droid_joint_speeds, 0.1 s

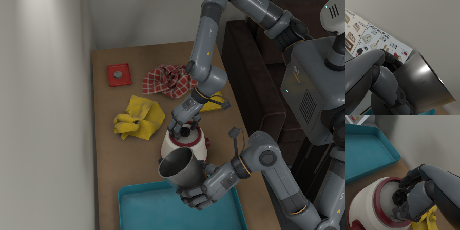R joints 116 63 -108 114 -104 48 -113, 517 -43 159, 2 -1 -100, 96 27 2, 48, tips 17 14 124, 26 79 125, 6 79 125, -13 40 66. L joints 25 39 -5 133 19 -94 101, 589 242 311, 61 -49 -62, -62 -78 1, 90, tips 16 24 117, 27 -83 125, 6 -82 126, -16 -83 122. Torso joints 590. Camera 768 745 1241, -16 -62 -77, -97 24 1

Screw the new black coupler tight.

[-0.01, 0.07, 0.00, 0.03, 0.01, -0.05, -0.06, 0.50, 0.000, 0.000, 0.000, 0.000, 0.000, 0.000, 0.000, 0.000, 0.000, 0.000, 0.000, 0.000, 0.03, 0.00, -0.04, 0.01, -0.02, -0.03, 0.02, 0.22, 0.000, 0.000, 0.000, 0.000, 0.000, 0.000, 0.000, 0.000, 0.000, 0.000, 0.000, 0.000, 0.000]
